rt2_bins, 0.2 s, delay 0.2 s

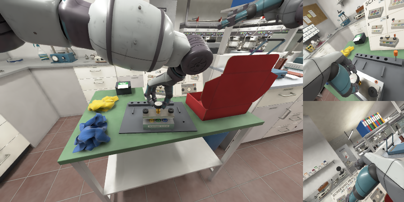R 650 -362 452, 78 57 -26, 62 -75 24, 119, tips 21 -14 152, 30 130 154, 6 130 155. L 648 -125 138, 1 1 -100, -71 -70 -1, 32, tips 21 -32 153, 34 -84 154, 9 -84 154. Camera 265 -17 404, 83 -16 -54, -19 -98 0

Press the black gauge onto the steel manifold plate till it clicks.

0 128 128 128 128 128 128 0 128 128 128 128 128 128 128 128 128 128 128 124 128 128 128 219 128 128 128 128 128 128 128 128 128
